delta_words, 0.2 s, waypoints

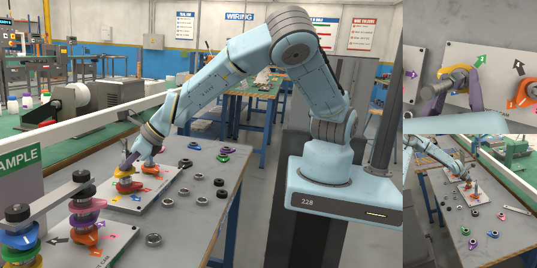R -181 305 767, -65 76 -4, -7 0 100, 35. Camera 404, 2 27 96, 100 -6 0

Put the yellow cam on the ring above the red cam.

R down 14 tipaway 0 close 10
